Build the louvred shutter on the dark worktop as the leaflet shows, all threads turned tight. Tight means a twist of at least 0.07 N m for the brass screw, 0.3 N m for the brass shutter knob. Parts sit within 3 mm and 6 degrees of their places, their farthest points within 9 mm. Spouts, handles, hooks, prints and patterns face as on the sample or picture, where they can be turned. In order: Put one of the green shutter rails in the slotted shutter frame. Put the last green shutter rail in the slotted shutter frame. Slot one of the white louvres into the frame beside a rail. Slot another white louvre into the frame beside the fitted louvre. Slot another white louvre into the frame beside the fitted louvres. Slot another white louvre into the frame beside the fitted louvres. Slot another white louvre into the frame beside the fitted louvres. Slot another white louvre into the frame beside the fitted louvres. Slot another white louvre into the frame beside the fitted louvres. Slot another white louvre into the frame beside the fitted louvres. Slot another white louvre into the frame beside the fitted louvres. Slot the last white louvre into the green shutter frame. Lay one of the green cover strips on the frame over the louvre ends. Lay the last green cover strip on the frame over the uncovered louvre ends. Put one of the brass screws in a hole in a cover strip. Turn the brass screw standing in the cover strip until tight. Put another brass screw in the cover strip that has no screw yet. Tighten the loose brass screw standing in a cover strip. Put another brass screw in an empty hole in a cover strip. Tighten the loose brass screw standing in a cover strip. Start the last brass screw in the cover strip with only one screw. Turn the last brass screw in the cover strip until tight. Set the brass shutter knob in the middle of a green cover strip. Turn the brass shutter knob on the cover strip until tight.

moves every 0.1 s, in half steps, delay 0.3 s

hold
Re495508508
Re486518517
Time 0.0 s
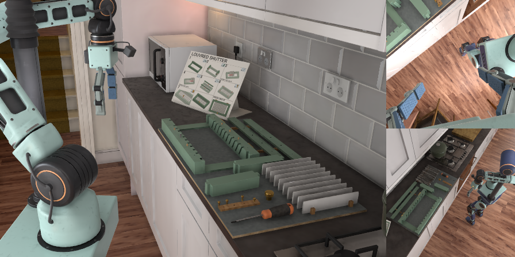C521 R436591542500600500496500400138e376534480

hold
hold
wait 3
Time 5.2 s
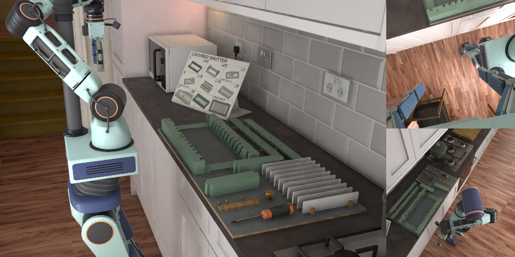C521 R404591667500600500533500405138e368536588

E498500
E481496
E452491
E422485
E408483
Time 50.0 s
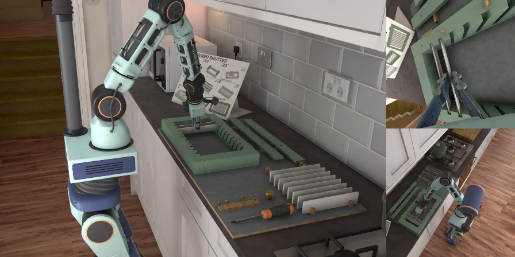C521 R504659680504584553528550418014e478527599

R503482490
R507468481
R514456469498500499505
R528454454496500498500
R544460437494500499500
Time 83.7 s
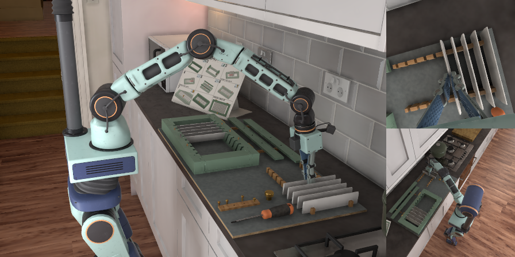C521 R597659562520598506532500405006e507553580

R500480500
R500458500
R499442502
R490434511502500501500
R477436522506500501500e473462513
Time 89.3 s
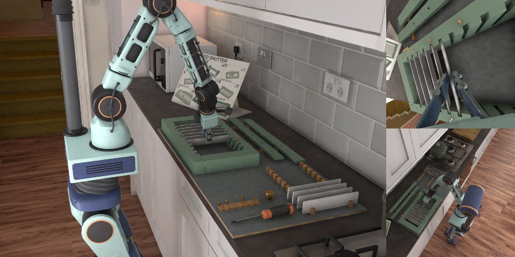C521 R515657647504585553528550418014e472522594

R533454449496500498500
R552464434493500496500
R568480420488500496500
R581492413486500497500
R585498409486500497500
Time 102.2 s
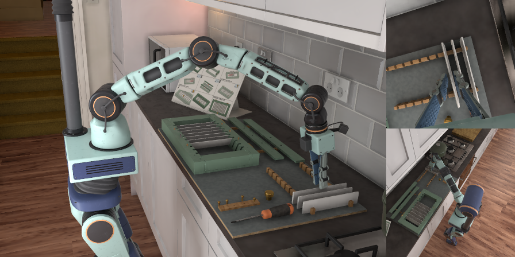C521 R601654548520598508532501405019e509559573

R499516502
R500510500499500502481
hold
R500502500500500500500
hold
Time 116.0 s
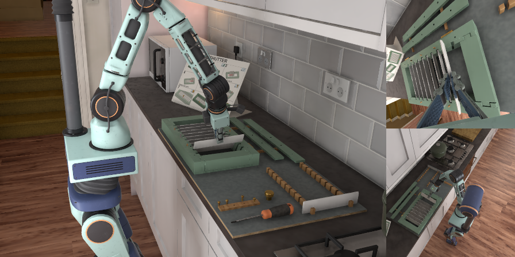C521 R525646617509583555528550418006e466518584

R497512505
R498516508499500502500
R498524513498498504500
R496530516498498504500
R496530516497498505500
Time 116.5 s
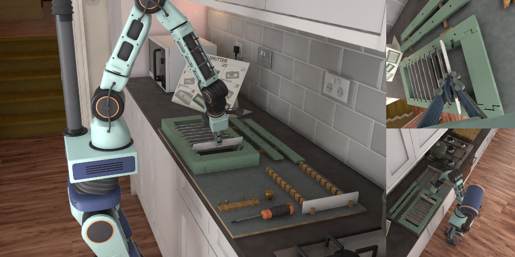C521 R524651620508583554528551418006e468519585

R497528514497498505500
R497522510
R499514506
R499508502
hold
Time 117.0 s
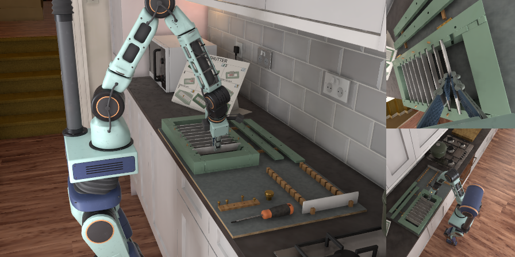C521 R523657623504584554528551418006e475523587

R500502500
hold
R500502500498502499510
R500502500500502500508
hold
hold
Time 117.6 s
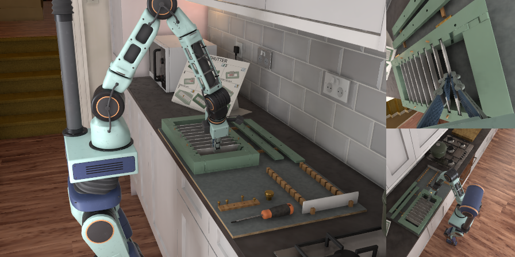C521 R523658624504584553528550418007e476523588

hold
R502492496
R505482491
R508466480
R515454467498500499505
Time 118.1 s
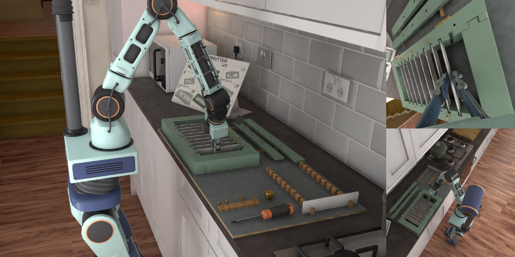C521 R523658623504584554527551418014e475523587

R532452451496500498500
R549460435492500498500
R569476418488500496500
R581492409487500495500
R590500404484500496500
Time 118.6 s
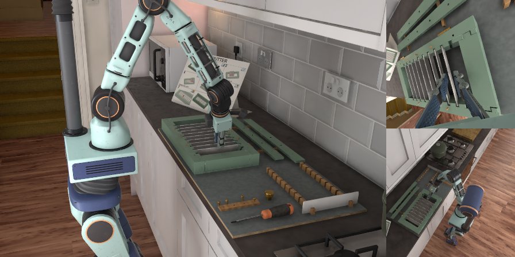C521 R528647614505585552528548417019e469520585

R593502402482500495500
R593500402483500494500
R593500402483500494500
R594502400481500493500e556542493
R593502402481500493500
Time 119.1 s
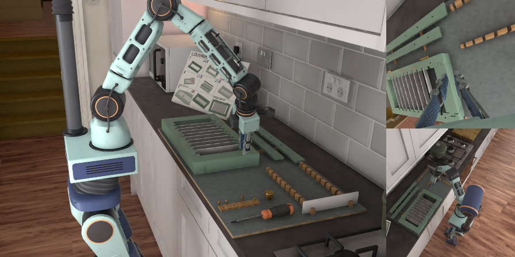C521 R552645589508592539530535411019e482527582

R594500404483500494500
R594500400481502493500
R594502400482502491500
R592502404484500492500
R590504409483500494500
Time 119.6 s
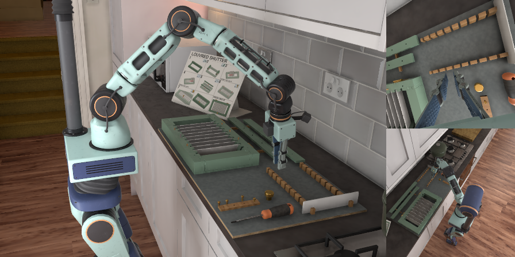C521 R580645559513597522531517407019e498542577

R583510417484500492500
R564516436488500494500
R543520455491502495500
R525520477
R510516494
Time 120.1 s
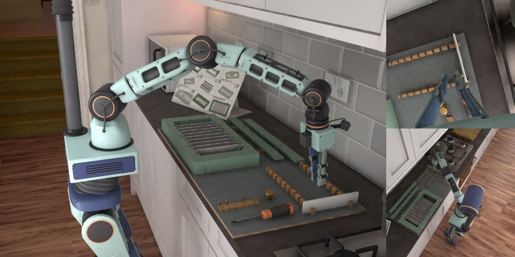C521 R601647537518598510532504405019e511564566

R502508501
hold
hold
hold
R502504501
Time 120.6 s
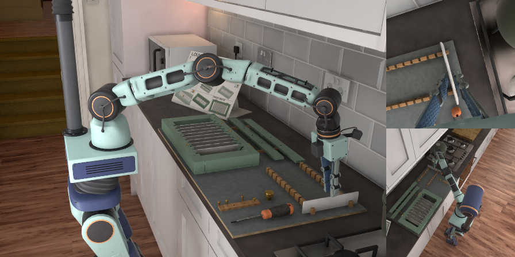C521 R605651533519598507531500405019e512569564

R502508501
R501516503
R503520504501498498500
R504522505
R503522504
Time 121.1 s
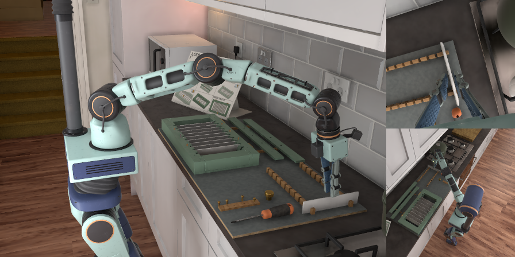C521 R605652533519598507531500405019e513570564

R503518504
R503510504500500500481
R502504501
hold
hold
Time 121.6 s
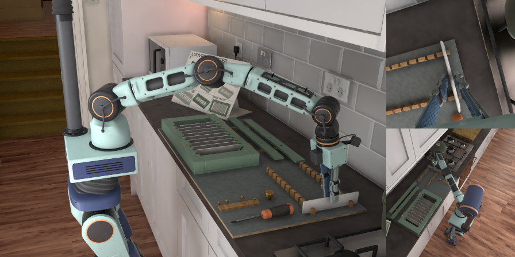C521 R606658534520598507532501405019e514572564

hold
hold
R500498500
R500490500
R500476500
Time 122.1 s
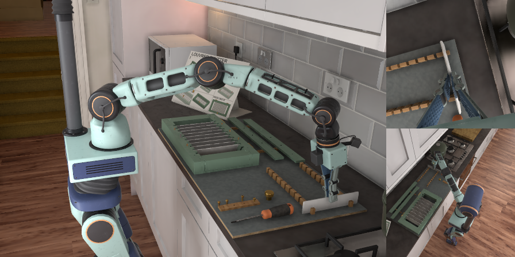C521 R606658534520598507532501405006e514572564

R500454500
R496438503
R484432514504500502500e483460516
R467438528506500501500
R446456549510500503500
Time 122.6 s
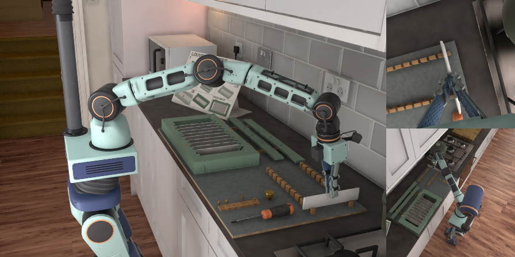C521 R606651534520598507532500405006e512568564

R426474570513500505500
R411490582518500505500
R402498589520500506500
R400502590519500507500
R401502591519500507500e442440526
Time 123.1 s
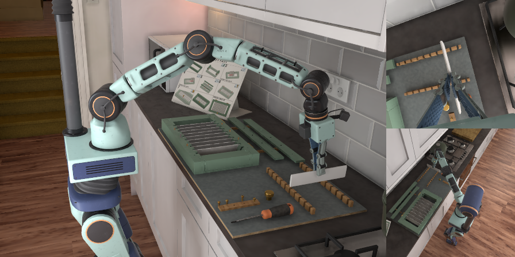C521 R592638547519597516532509406006e501545573

R401502593520500506500e441446523
R400502590521500506500
R399502592520500508500
R401500591519500507500
R401500593520498506500
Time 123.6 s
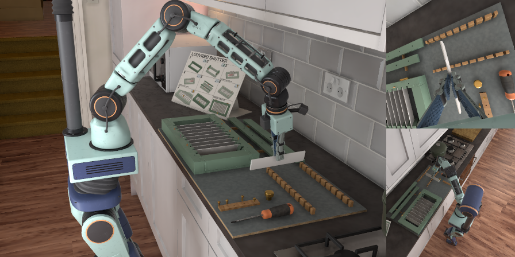C521 R562639574515593534530529409006e483528579

R402502589520498506500
R413508581518500505500
R427512573515500506500
R449518555511500505500
R469522538
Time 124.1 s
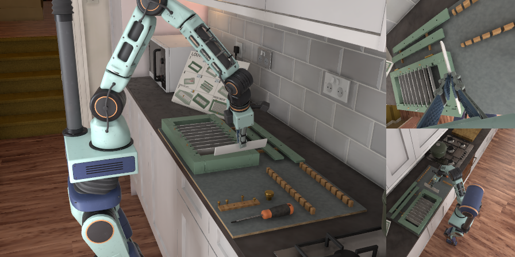C521 R538639596512587548529543415006e467519581

R487520520504500502500
R495512511
R498506504
hold
hold
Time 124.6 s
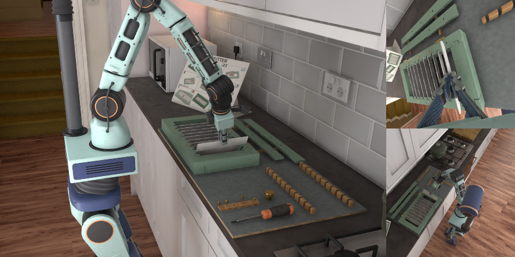C521 R528644608510583554528550418006e466518582

hold
R503502504
R504506506498500499500
R501512507
R496514507
R497512505
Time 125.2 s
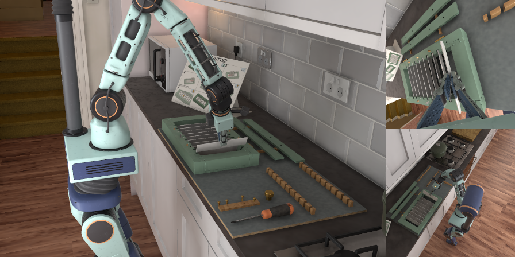C521 R528645608510583554528550418006e467519582

R497510505
R497512505
R496516507500498500500
R498522513499496502500
R498530517498496504500
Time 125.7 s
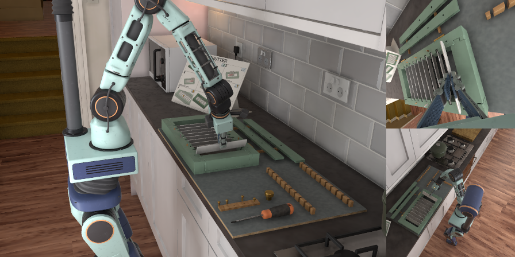C521 R527648610510584554528550418006e469519583

R498530517498496504500
R497528514498498504500
R497520510
R499514506
hold
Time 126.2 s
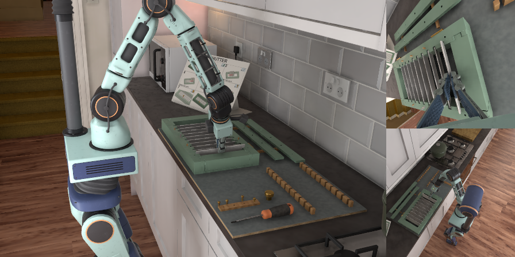C521 R526655614506584553528550418006e475523584

R500502500
hold
hold
R500502500500500500510
R500502500500500500505
hold
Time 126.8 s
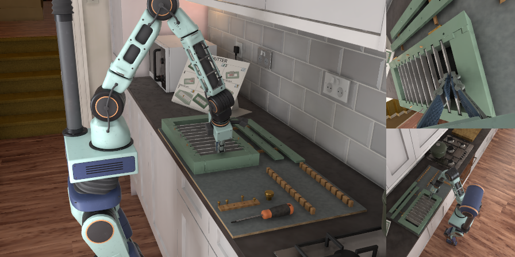C521 R526657615505585553528550418006e477524584

hold
R502498496
R504490493
R508474484501500498500
R512456477499496497500
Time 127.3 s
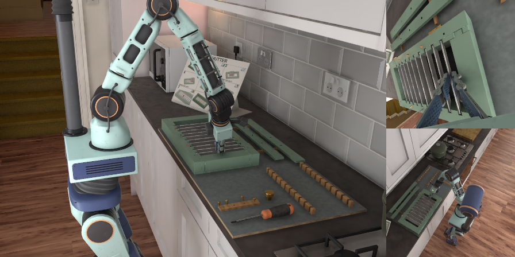C521 R526657616505585553528550418011e476524585

R521452486497488496540
R535456507494478495500
R552468534488462492500
R566484559484446487500e536522543
R576498575481438484500e550534555
